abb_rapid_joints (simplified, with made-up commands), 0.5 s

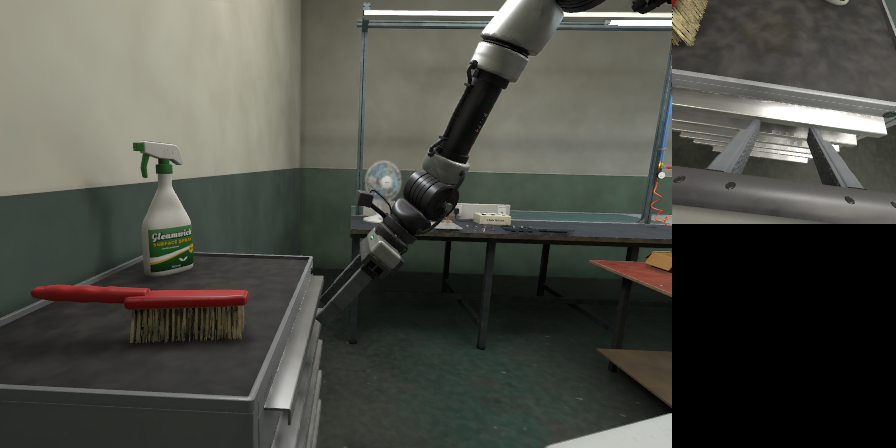R joints -29 61 0 94 105 26 40, 523 416 52, 21 60 -77, 94 -33 0, 73. Torso joints 192. Camera -71 586 313, 94 -29 -17, -29 -96 2
MoveAbsJ [-29.5,61.3,0.1,93.8,104.7,25.6,39.8], v10, fine, tool0;
g_MoveTo 73.0;
Set_torso [191.8];

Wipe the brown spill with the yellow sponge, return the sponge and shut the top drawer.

MoveAbsJ [-26.4,54.9,-1.4,104.3,108.6,29.7,32.1], v100, fine, tool0;
